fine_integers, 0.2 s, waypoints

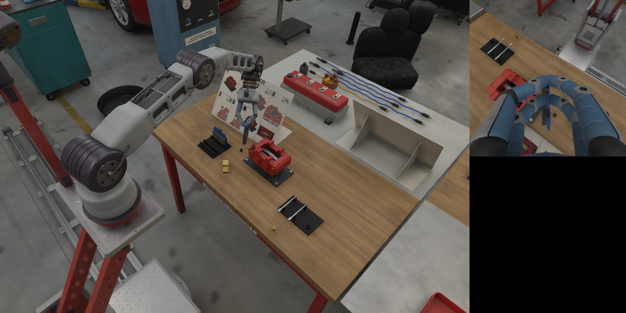R 726 33 240, -53 -38 -76, -58 81 0, 0, tips 18 -5 145, 18 4 145, -18 7 146, -18 -7 146. Base. Camera -18 -668 1149, 47 48 -74, 71 -70 -1
72601,3298,23967,7541,-23361,2716,0,1842,-522,14472,1842,403,14517,-1842,679,14587,-1842,-736,14618,0,0,0

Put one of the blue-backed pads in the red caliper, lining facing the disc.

75014,-3537,24602,14666,-20390,5417,0,1842,1939,12867,1842,-3222,11790,-1842,-3224,11726,-1842,3255,11757,6,40,-1
